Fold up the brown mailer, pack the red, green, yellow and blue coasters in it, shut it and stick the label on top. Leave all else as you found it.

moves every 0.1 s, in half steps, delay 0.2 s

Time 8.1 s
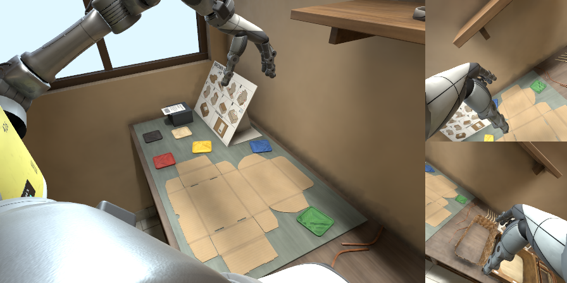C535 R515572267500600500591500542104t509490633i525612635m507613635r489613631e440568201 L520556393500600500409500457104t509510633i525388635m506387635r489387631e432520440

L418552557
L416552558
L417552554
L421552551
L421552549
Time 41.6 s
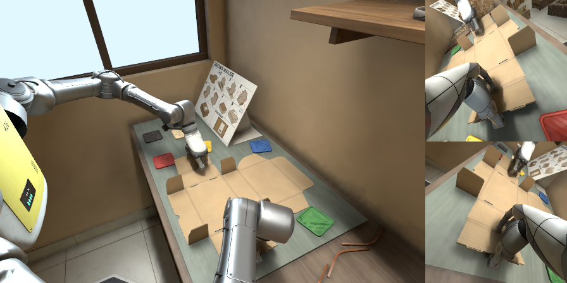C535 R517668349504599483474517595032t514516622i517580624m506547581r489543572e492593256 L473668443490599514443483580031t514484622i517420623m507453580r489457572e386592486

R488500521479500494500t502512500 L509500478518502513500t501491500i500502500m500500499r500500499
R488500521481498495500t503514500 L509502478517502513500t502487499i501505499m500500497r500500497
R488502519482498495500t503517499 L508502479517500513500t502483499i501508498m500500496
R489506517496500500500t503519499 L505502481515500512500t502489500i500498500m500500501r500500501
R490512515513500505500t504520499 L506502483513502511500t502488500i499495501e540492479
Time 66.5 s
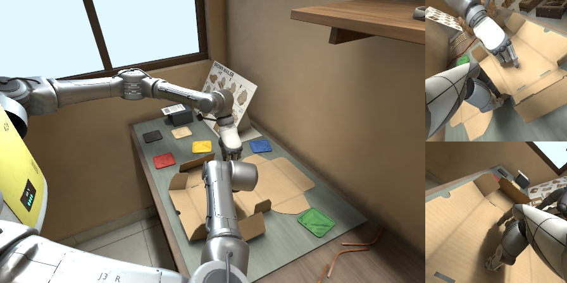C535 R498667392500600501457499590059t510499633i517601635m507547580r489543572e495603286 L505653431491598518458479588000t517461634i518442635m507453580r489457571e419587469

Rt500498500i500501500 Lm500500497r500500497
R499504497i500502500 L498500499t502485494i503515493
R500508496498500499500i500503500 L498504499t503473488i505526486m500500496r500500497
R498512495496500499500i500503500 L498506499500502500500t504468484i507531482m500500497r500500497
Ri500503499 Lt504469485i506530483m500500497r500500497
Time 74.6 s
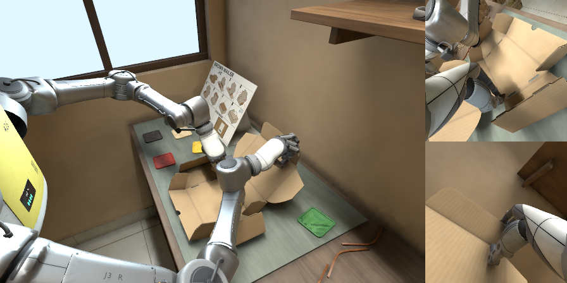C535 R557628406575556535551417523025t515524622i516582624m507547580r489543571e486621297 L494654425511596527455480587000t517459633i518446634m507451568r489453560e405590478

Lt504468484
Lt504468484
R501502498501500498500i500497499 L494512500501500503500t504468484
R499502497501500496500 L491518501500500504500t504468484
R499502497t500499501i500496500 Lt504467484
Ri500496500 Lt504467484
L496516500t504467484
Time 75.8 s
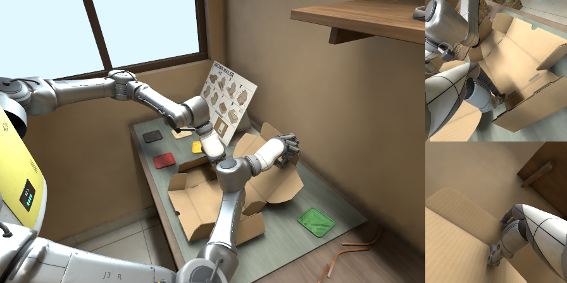C535 R557628407576555535550417523024t515523622i517579624m507547580r489543571e485621298 L494654425510596527455480587000t517459633i518446634m507451568r489453560e405590478

R495480492485500535500t501505500i500499500e523464500 Lt504468485
R499484497482500536500t500504499i501494499m500500499r500500499e527454508 Lt504468484
R502486501483500534500t501512496i503485495m500500497r500500497e526452516 Lt504468484
R501486503485500535500t501519493i504478491m500500496 Lt504468484
R501486503484500537500t501518494i503481492r500500497 Lt504468484
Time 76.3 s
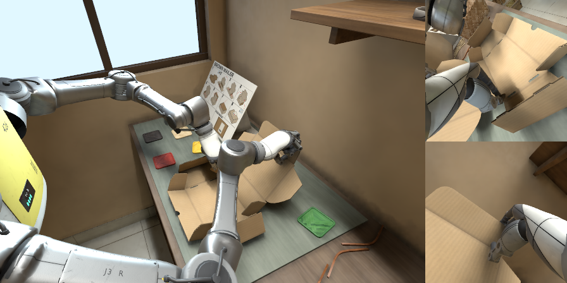C535 R556626405558577527570436533017t516529622i517577623m507547580r489543571e490614297 L494655425510596527455480587000t517459633i518446634m507451568r489453560e405591478

R501488503482500536500t501517495i504479491m500500497r500500497 Lt504468484
R503490503482500536500t500512498i504479491m500500497r500500497 Lt504468484
R502490505485500535500t499509499i503479490m500500497r500500497 Lt504468484
R502492507490500522500t499510499i500478489m500500497r500500497 Lt504468484
R502496505t500511497i497479488m500500497r500501497 L495516502t504468484
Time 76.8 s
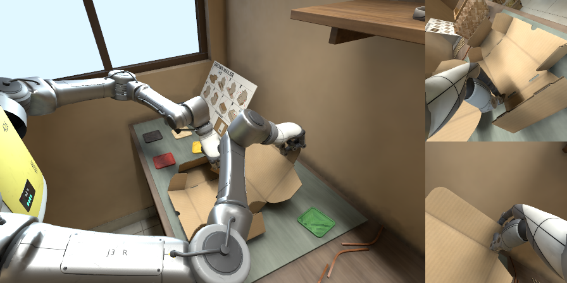C535 R556623404530594514586467539000t520548616i524565623m507546573r490544566e495602302 L494655425510596527455480587000t517459633i518446634m507451568r489453560e405591478

R503498503499498502500t501512496m500501497r500501497 Lt504468484
Rt501513495 Lt504468484
R502498501t502513495m500502499r500501498 Lt504468484
R500498500501500496500 Lt504468485
R493496497504500489500 Lt504468485
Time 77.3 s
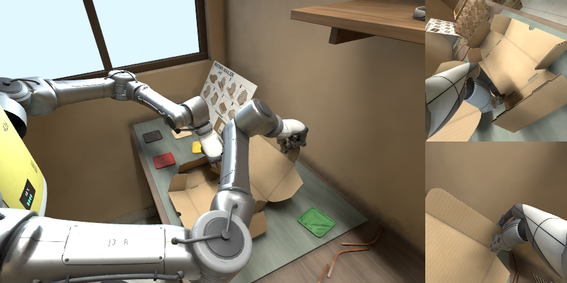C535 R557623405523597510588475541000t519547618i521563623m507547568r489545562e496597306 L494655425510596527455480587000t517459633i518446634m507451568r489453560e405591478

R488496493508500484500t502514495i502481488m500500499r499501499 L493516502t504468484
R485496490510500480500e495522473 L492518499t504468484
R483500489510500478500 L492518499t504468484
R475504482513500473500 L490520498t504468484
R464508478516500470500 L488522498t504468484
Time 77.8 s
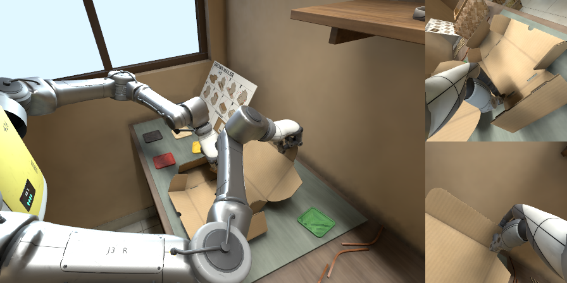C535 R554621405535593515584462539000t519547618i519563623m507548567r489546560e495601302 L493655425510596527455480587000t517459633i518446634m507451568r489453560e404591478

R462516477516500470500 L485524494t504468484
R465522480513500471500 L485526494t504468484
R469524482513500473500 L484528496t504468484
R470520482511500476500e478538472 L482530495t504468484
R472520483510500478500 L482532495t504468485
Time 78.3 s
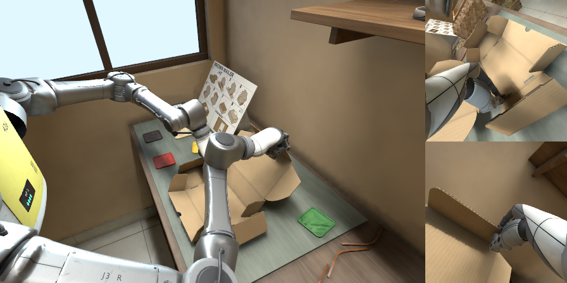C535 R546622401558577526570437532000t520548619i519562622m507548567r488546560e491613293 L491657423511596527455480587000t517459633i518447634m507451568r489453560e403592478

R472520485510500478500 L484532496t504467485
R473518486510500480500t502513493i504483490 L488526498t504467485
R475506486505500487500 L494520500t504467485
R485478490499500502500 Lt504467484
R490452494494500517500e521468502 Lt504467484
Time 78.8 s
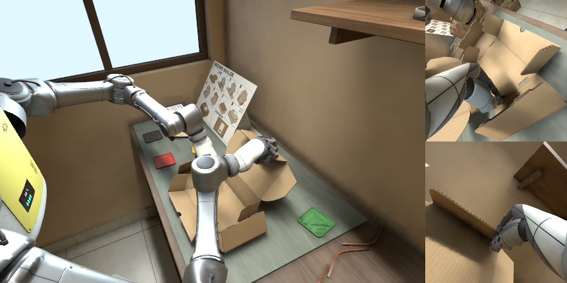C535 R539624397572562533556421526000t519548619i519563622m507548567r488546560e485622287 L488660422510596527455480587000t517460634i519447634m507451568r489453560e402595478

R482440491489500524500t503516492i504480490e528456504 Lt504467484
R475442488489500524500e524460505 Lt504467484
R480464490492500514500 Lt504467484i506527484
R493484495t503518491 L499510502t504467484
Lt504467484
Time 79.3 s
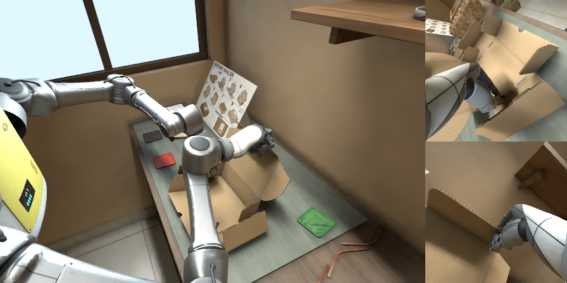C535 R534612395562573529567432531000t519547620i519561623m507548567r488546560e489616287 L488661422510596527455480587000t517460634i519447634m507451568r489453560e402595478

Lt504467484
Lt504467484
Rt502513494i502486493 Lt504467484
Rt501504498i501496498 Lt504467484
Rt500499500i500501500 Lt504467484
Lt504467484
Rt500499500i500501500 Lt504467484
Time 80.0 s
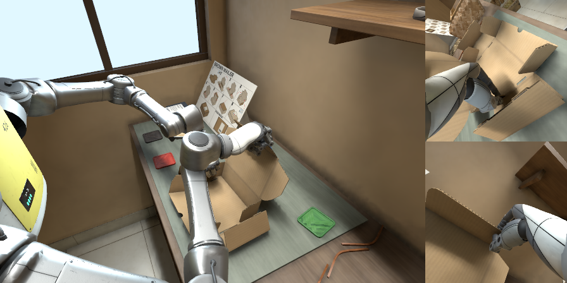C535 R534611395561574528567433531000t519546620i519562623m507548567r488546560e489614287 L488661422510596527455480587000t517460634i519447634m507451568r489453560e402595478

Rt500499500 Lt504467484
Rt500496500i500503499 Lt504467484
Rt498490501i499507500m500499504r500499504 Lt504467484
Rt498488502i499508500m500498507r501497506 Lt504467484
Ri499505501m500498508r501497507 Lt504467484
Rt499494501m500500507r500499506 Lt504467484
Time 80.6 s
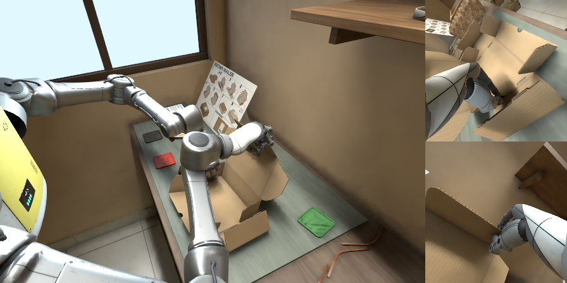C535 R534611394561574528567433531000t518541620i519566623m507548568r489546561e489614287 L488661422510596527455480587000t517460634i519447634m507451568r489453560e402595478

Rm500501506r500500505 Lt504467484
Lt504467484
Rr500500502 Lt504467484
Lt504467484
Rm500500501 Lt504467484
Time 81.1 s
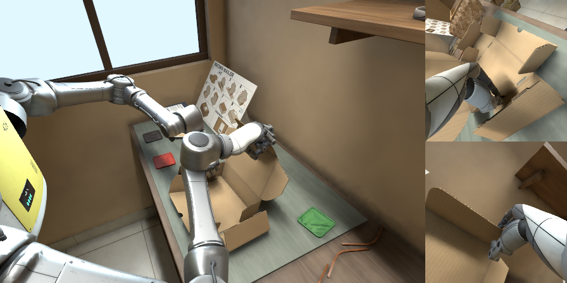C535 R534611394561574528567433531012t517531622i518571624m507547579r489543570e489614287 L488661422510596527455480587000t517460634i519447634m507451568r489453560e402595478

R496496499 Lt504467484
R485480494 Lt504467484
R475464488499500502500 Lt504467484
R472458485498500506500 Lt504467484
R473460487496500509500e513476505 Lt504467484
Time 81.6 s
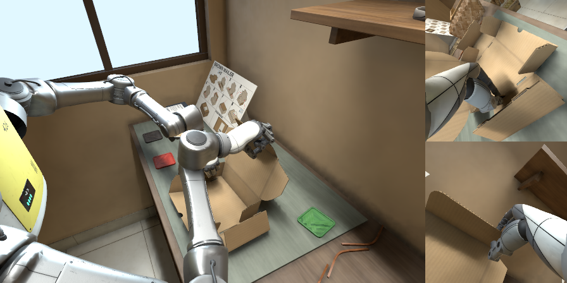C535 R532609394561574528567433531012t516531622i518571624m507547580r489543571e490614287 L488661422510596527455480587000t517460634i519447634m507451568r489453560e402595478

R476462489492500516500 Lt504467484
R480466490489500524500 Lt504467484
R483474489485498528500 Lt504467484
R482484487483492528500 Lt504467484
R480498480484484524500 Lt504467484
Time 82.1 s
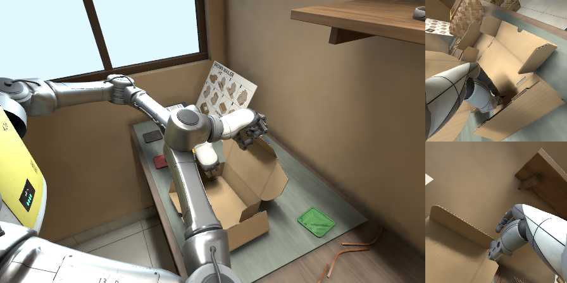C535 R525600390550583524576445535012t516531622i518571624m507547580r489543571e493608289 L488661422510596527455480587000t517460634i519447634m507451568r489453560e402595478

R478512474486476520500 Lt504467484
R477524470485470516500 Lt504467484
R476530467487468512500 Lt504467484
R476534467489466511500e494492431 Lt504467484
R476536467489464511500 Lt504467484
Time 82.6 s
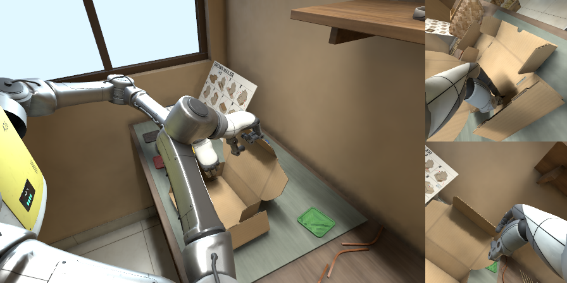C535 R519603384529594518575466557012t516531622i518571624m507547580r489543571e495603283 L488661422510596527455480587000t517460634i519447634m507451568r489453560e402595478

R478534468489464513500 Lt504467484
R478534468489464513500 Lt504467484
R476534467489464513500 Lt504467484
R476536467489464513500 Lt504467484
R477536470489466513500 Lt504467484
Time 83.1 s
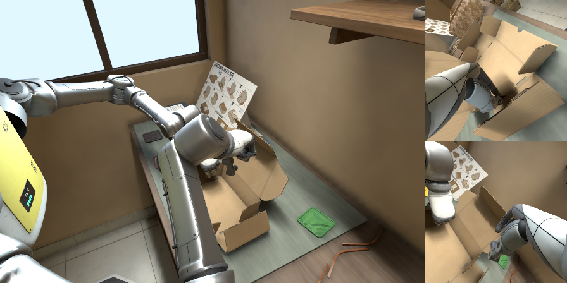C535 R512612375515598515555480581012t516531622i518571624m507547580r489543571e492600266 L488661422510596527455480587000t517460634i519447634m507451568r489453560e402595478

R480532473489468511500 Lt504467484
R487518482493480506500 Lt504467484
R496506494 Lt504467484
Lt504467484
Lt504467484
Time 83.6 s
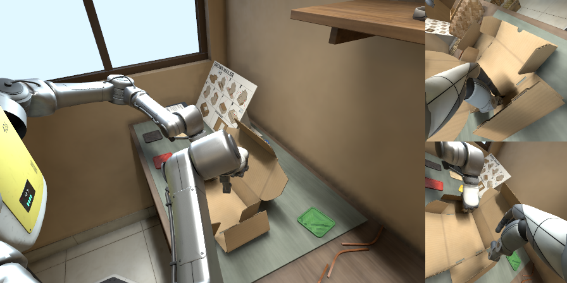C535 R506620369504600509534491594012t516531622i518571624m507547580r489543571e490596256 L488661422510596527455480587000t517460634i519447634m507451568r489453560e402595478

Lt504467484
Lt504467484
Lt504467484
R501500503 Lt505467484
Lt505467484
Lt505467484
Lt505466484
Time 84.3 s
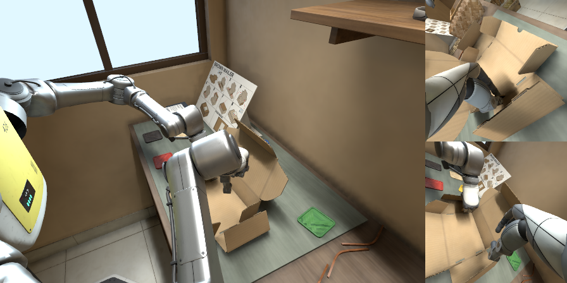C535 R507620369504600509534491594012t516531622i518571624m507547580r489543571e490596256 L488661422510596527455480587000t517460634i519447634m507451568r489453560e402595478

Lt505467484
Rt500499502i500502502 Lt505467484
Rt498492508i498511509 Lt505467484
Rt495477513i498526512 Lt505466484
Rt494468510i499533508 Lt505466484
Rt495468503i501527501 Lt505466484
Ri501514498 Lt505467484
Lt505467484
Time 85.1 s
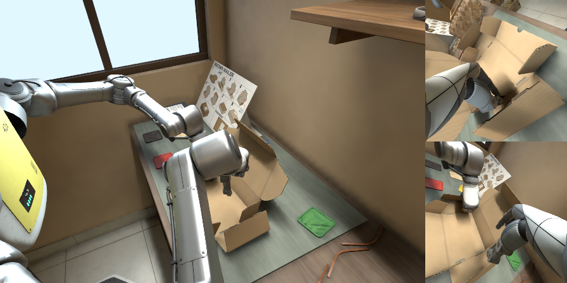C535 R507620369504600509534491594046t512510635i515598636m507547580r489543571e491596256 L488661422510596527455480587000t517460634i519447634m507451568r489453560e402595478

Ri500502499 Lt505466484
Rt500501500i500499500 Lt505466484
R493502497498490499500t501506501i500496501 L497510501501496503500t505466484
R484504492495476496500t502509501i500495500 L495516496499490502500t505466484
R479506488494466493500t502510500i500494499 L494524493499490502500t505467484
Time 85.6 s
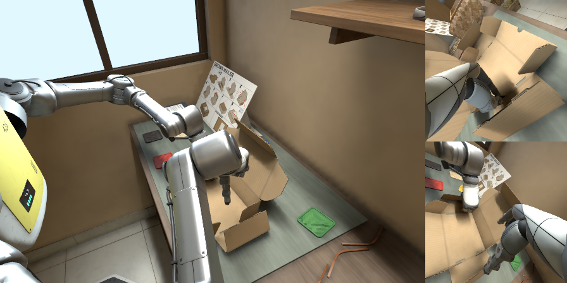C535 R507620369504600509534491594071t509491633i516608635m507547580r489543571e491596256 L488661422510596527455480587000t517460634i519447634m507451568r489453560e402595478

R477508487494464493500t502510500i500495499 L491528495t505467484
R477508487494464493500t502509500 L492524499t505467484
R477508487494462493500t502510500i500496499 Lt505467484
R475508486493462495500t502511500i500493499 Lt505466484
R478506485493464495500t502510500i500490500 Lt505466484
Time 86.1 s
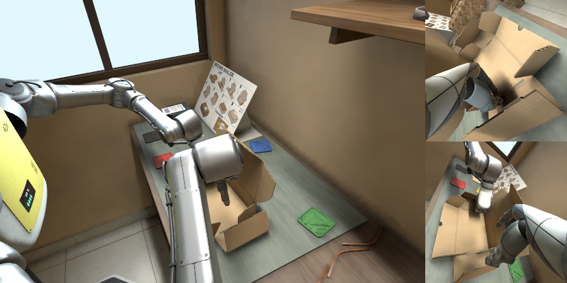C535 R502622366507600505506494600051t511505634i517598636m507547580r489543571e490592253 L487665420508596528450480584000t517460634i519447634m507451568r489453560e401599477

R478506485494464493500t502510500i500490500 Lt505466484
R477508487492464493500t502509500i500489500 Lt505466484
R476510489491466495500t501508500i499489500 Lt505466484
R480514490493470495500t501506500i500489500 Lt505466484
R485526490495476496500t499500499i500495499 Lt505466484
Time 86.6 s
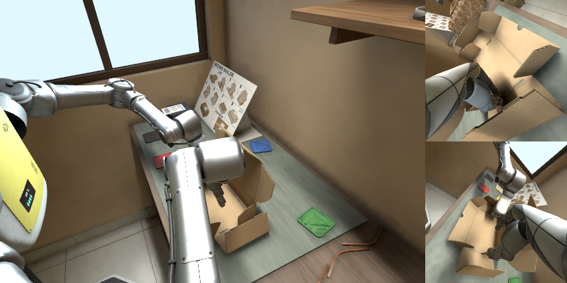C535 R496624362513599502472501596029t514521634i517585635m507547580r489543571e491587251 L487665420508596528450480584000t517460634i519447634m507451568r489453560e401599477

R488536493496484499500t501514497i502484496m500500497r500500498 Lt505466484
R491544495498492499500t500499500i500498500m499500500r500500501 Lt505467484
R493550497t499498501i499503501m500500501r500500501 Lt505466484
R494554498t500508499i501493499m500500499r500500499 Lt505466484
R494554498t500499501i499502501m500500501r501500500 Lt505466484
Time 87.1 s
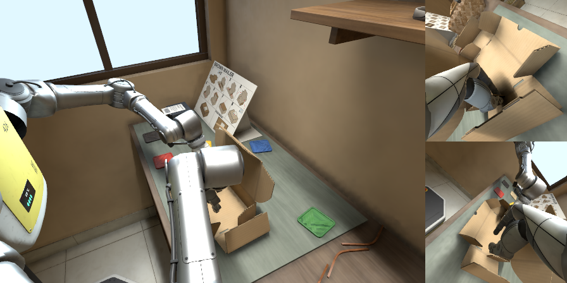C535 R493632360515599501454506589010t516532633i517568633m507547578r489543570e491589252 L487665421508596528450480584000t517460634i519447634m507451568r489453560e401599477

R496540499t500505499i500495499m500500499r500500499 Lt505466484
R497518501t499495501i499507501m500500501r500500501 Lt505466484
Rm500500501 Lt505466484i506527485
Rm500500501 Lt505466484
Rt500500501 Lt505466483
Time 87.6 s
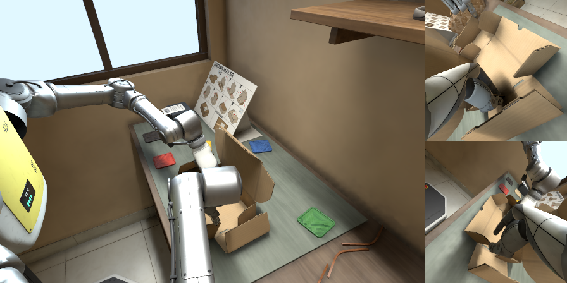C535 R492644359515599501454506589011t515531633i517569635m507547579r489543570e488596251 L487665421508596528450480584000t517460634i519447634m507451568r489453560e401599477

R498508499t501504500i500497500 Lt505466483i506527484
R498524499500498500500t501506500 Lt505466483
R500536500t501506500i500496500 Lt505466483
R499538502t501505500i500496500 Lt505466483
R499528502t501504500i500496500 Lt505466483
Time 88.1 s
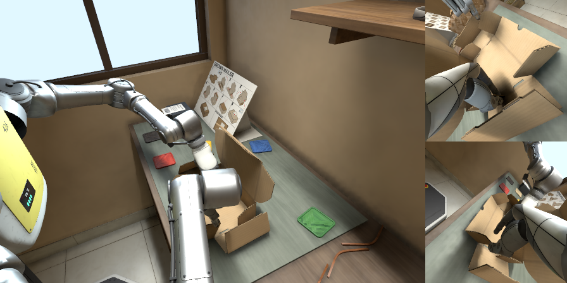C535 R492646359515599501454506589012t515532634i517572635m507547580r489543571e488597251 L487665421508596528450480584000t517460634i519447634m507451568r489453560e401599477

R498512499t501504500i500496500 Lt505466483
R498502499t501504500i500496500 Lt505466483
Rt501504500i500496500 Lt505466483
Rt501504500i500496500 Lt505466483
Rt501504500i501496500 Lt505466483
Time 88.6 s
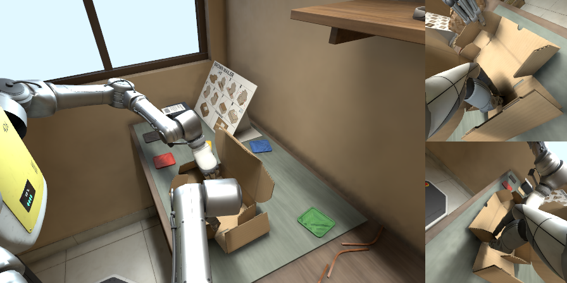C535 R492652359515599501454506588002t517539634i517566635m507547580r489543571e487601251 L487665421508596528450480584000t517460634i519447634m507451568r489453560e401599477

R503502503499500502500t501504500i501496500 Lt505466483
R509504505500500504500t501504500i501495500 Lt505466483
R512504507502500505500t500501500 Lt505466483
R516502508502500507500t501508497i501492497m500500499 Lt505466483
R524504511500500511500t502521491i503481491m500500497r500500497 Lt505466483
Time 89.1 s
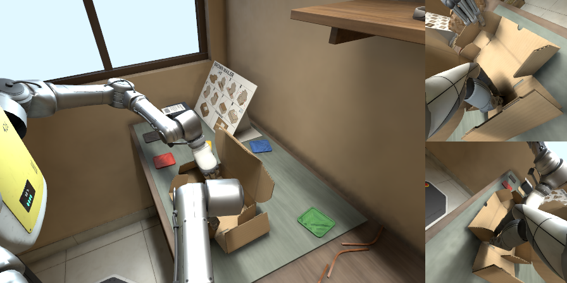C535 R493653360514599501454505588000t517544635i518561636m507547580r489543571e487601252 L487665421508596528450480584000t517460634i519447634m507451568r489453560e401599477

R531506514501500513500t504533483i506471484m500500496 Lt505466483
R533510515504500517500t504533483i506470483r500500497 Lt505466483
R535516514510498519500t504533483i506469483m500500497r500500497 Lt505466483
R534522513514500520500t504532483m500500497r500500497 Lt505466483
R532530510516502521500t504532483m500500497r500500497 Lt505466483
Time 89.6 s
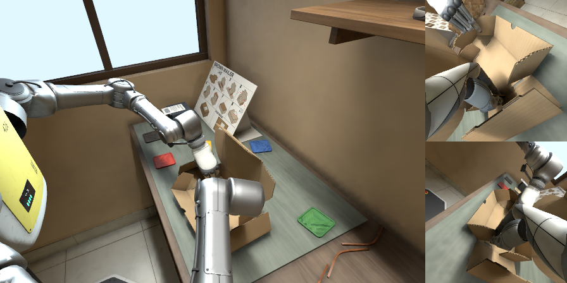C535 R499654363503600503453498588000t518546634i518558635m507547577r489543568e489601256 L487665421508596528450480584000t517460634i519447634m507451568r489453560e401599477

R527534508516500521500t504532484m500500497r500501497 Lt505466483
R521536506513500518500t504531484m500500497r500501497 Lt505466483
R516536504510502514500t504531484m500500497r500501497 Lt505466483
R511534504508502512500t503530484i506468482m500500497 Lt505466484
R506526502506500507500t503530484m500500497r500501498 Lt505466484
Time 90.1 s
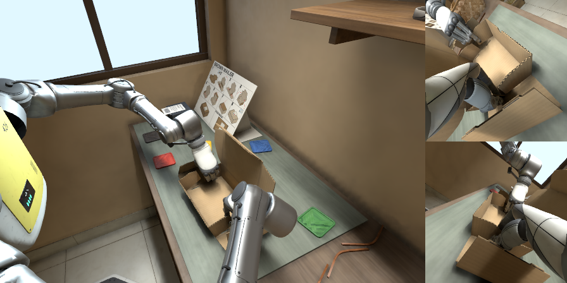C535 R506660366484597516455478587000t518547633i518559635m507547572r489544563e488608261 L487665421508596528450480584000t517460634i519447634m507451568r489453560e401599477

R503518499t504531484m500501498r500502499 Lt505466483
Rt503531484m500501498 Lt505466483
Rt503530484 Lt505466483
Rt503530484 Lt504467485i505525486
R501516498497502503500t503530484 L498506499t502484494i503513494
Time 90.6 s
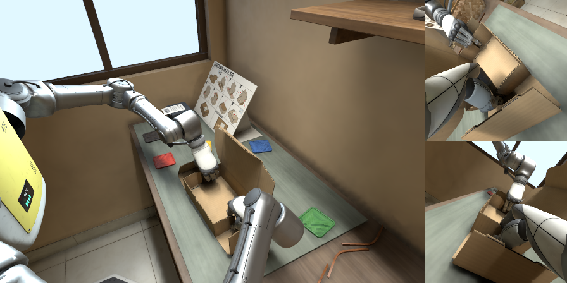C535 R507663367479596521456472585000t518547633i518560635m507548568r489547560e487611263 L487665421508596528450480584000t517460634i519447634m507451568r489453560e401599477

Rt503530484 L498504499t500501500i500501500
Rt503530484 L498502499i498500500
Rt503530484 L498500499i495499500
Rt503530484 L500498500t500499499i499499499
Rt503530484 L500496500t500500499i499498499
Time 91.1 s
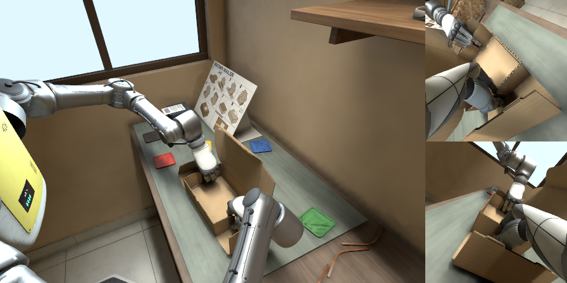C535 R507663367480596521457472586000t518547633i518560635m507548568r489547560e487611263 L487665421508596528450480584000t516463634i519446635m507451568r489453560e401599477

Rt503530484 L500484500t499504499i498493499m500500501r500501501
Rt503530484 L500466500t499508500i497486500m500501505r500502505
Rt503530484 L500450500i498487501m500501504r500503507
Rt503530484 L500440500500500500500t500503501i499492502m500500506r500503507
Rt503530484 L497432503t500499501m500500503r500501506
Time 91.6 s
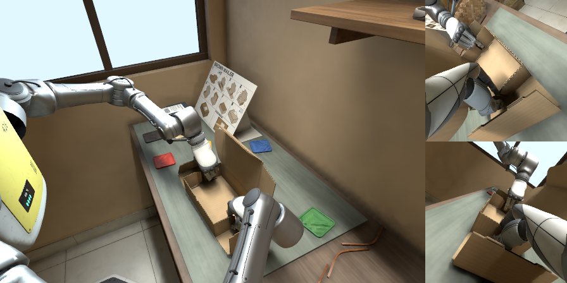C535 R507663367479596521457472586000t518547633i518560635m507548568r489547559e487611263 L487660421508596528450480584008t516468633i517436634m507452571r489455563e401597478

Rt503530484 L492428505m500502505
Rt503530484 L485422511t500499500m500502505
Rt503530484 L477418515r500500501
Rt503530484 L482438513
Rt503530484 L492472505m499499502
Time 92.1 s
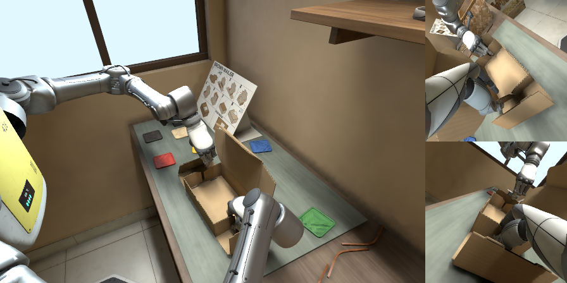C535 R507663367479596521457472586000t518547633i518560635m507548568r489547559e487611263 L484641422508596528450480584010t515468634i517431636m507454578r489456571e400586482

Rt503530484
Rt503530484
Rt503530484
Rt503530484
Rt503530484
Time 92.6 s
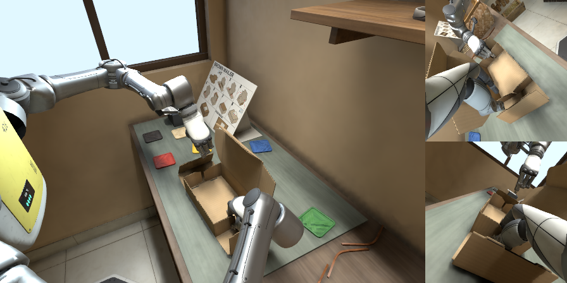C535 R507663367479596521457472586000t518547633i518560635m507548568r489547559e487611263 L482635423508596528450480584010t515469634i517431636m506453580r489457571e398581484

R501516498t503530484 L501500503
Rt503530484
Rt503530484
Rt503530484
Rt503530484
Rt503530484 Li500499500
Rt503530484 Lt499505501i500492501m500500505
Rt503530484 Lt497518502i499478502m499497523
Rt503530484 Lt495532501i506466501m498473546
Rt503530484 Lt495535498i506469499m498449547
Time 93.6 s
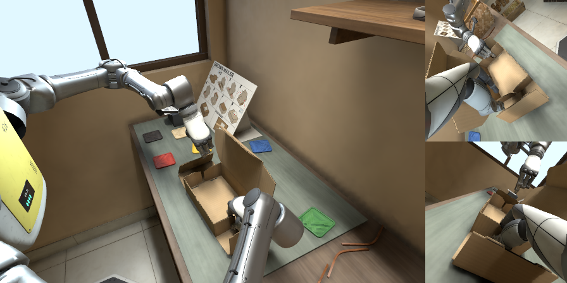C535 R507663367479596521457472586000t518547633i518560635m507548568r489547559e487611263 L482635424508596528450480584015t515471635i517426636m506453583r489457571e398581484

Rt503530484 Lt496525496i506481497m500439529
Rt503530484 Li505491498m502466509
Rt503530484 Li503496499m502480501
Ri506468482 Lt500501500
Rt503530484
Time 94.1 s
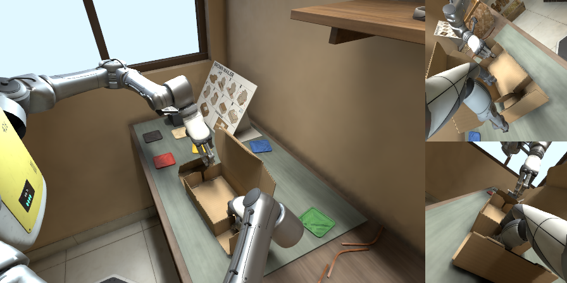C535 R507663367479596521457472586000t518547633i518560635m507548568r489547559e487611263 L482635424508596528450480584101t509510633i524391636m506394635r489457571e398581484

Rt503530484 L498502506t501494501i500501500m500503499
Rt504530484 L483504523490500503500t501491501i500505501m500507500
Rt504530484 L467506541481500504500t502489500i500508500m500510499e446492524
Rt504530484 L459506551479500505500t502490500i500510500m500511500
Rt504530484 L458506553479500505500t502490500i500510500m500511500
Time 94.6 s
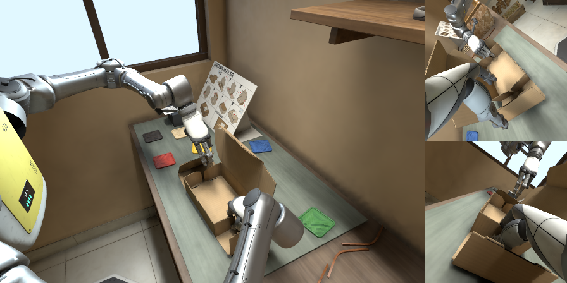C535 R508663367480596521457472586000t518548633i518560635m507548568r489547559e487611263 L480636426507597523451483585095t510503634i525392636m506393635r489457571e396581485

Rt504530484 L461508551479500505500t502490500i500510500m500511500
Rt504530484 L462508550479500505500t502489500i500510500m500511500
Rt504530484 L466512545481500505500t502489500i500511500m500511500
Rt504530484 L470516540481500504500t502490500i500511500m500511500
Rt504530484 L478522530485500501500t500497500i500506500m500505500
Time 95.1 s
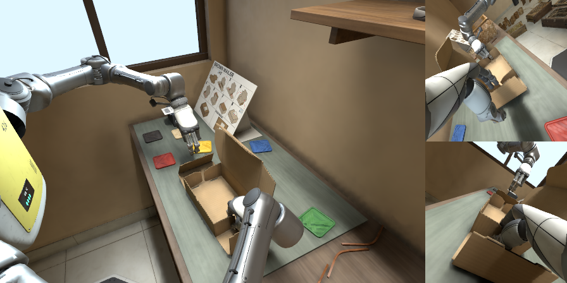C535 R507663367480596521457472586000t518548633i518560635m507548568r489547559e487611263 L469638439503600505451498587062t512487634i525408636m506410635r489457571e378579491

Rt504530484 L485528522489500500500t500498500i500504500m501504500
Rt504530484 L491536514494500500500t500499500i500502500
Rt504530484 L495538507494500498500t501486498i500508499m500507498r500500498
Rt504530484 L496538505494500498500t500499500i500502500m500501500r500500501
Rt504530484 L495536507494500498500t500493499i500505499m500503499r500500499
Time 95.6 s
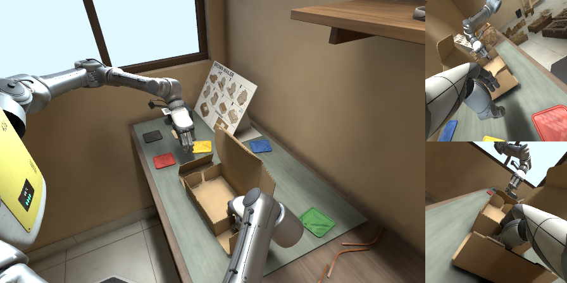C535 R507663367480596521457472586000t518548633i518560635m507548568r489547559e487611263 L464645445503600493451507587045t514480634i525418636m507419635r489457571e370582492

Rt504530484 L495538507495500496500t499506501i500498500m500497501r500500501e493522497
Rt504530484 L497534507495500496500e494516498
Rt504530484 L499520504r500500501
Rt504530484
Rt504530484 L501500498500500500500
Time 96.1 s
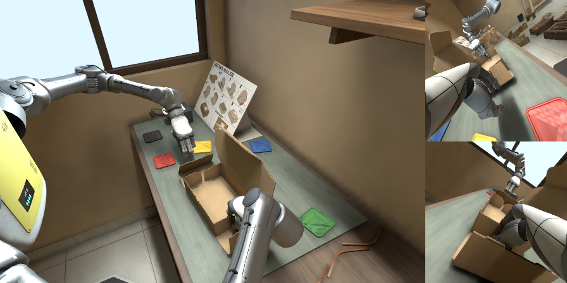C535 R507663367480596521457472586000t518548633i518560635m507548568r489547559e487611263 L463655447506599488452513587042t514478634i525420635m507420635r489457571e368588492

Rt504530484
Rt504530484 L501504498
Rt504530484 L504522495
Rt504530484 L505540491498500499500
Rt504530484 L507548488
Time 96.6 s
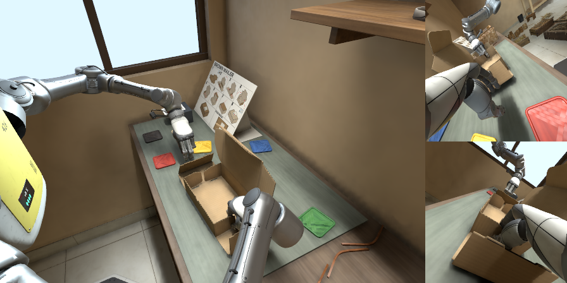C535 R508663367480596521457472586000t518548633i518560635m507548568r489547559e487611263 L463656447506599488452514587043t514479634i525420635m507420635r489457571e368588491

Rt504530484 L508544486499500497500
Rt504530484 L510526480497500497500
Rt504530484 L512508479493500495500
Rt504530484 L512496481484500492500m500495501
Rt504530484 L509490482477500487500m500491502
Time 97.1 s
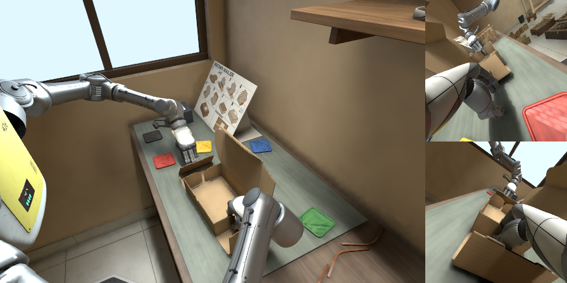C535 R507663367480596521457472586000t518548633i518560635m507548568r489547559e487611263 L465665444508599485452517586040t514479634i525420635m507425634r489457571e370596489

Rt504530484 L508488484477500487500m500489502
Rt504530484 L509486482478500490500i501497501m500489503
Rt504530484 L514484475484500492500i501496501m500488503
Rt504530484 L514486473491500496500m500487503e510508495
Rt504530484 L510494478496502499500i501494501m500485503e513500499
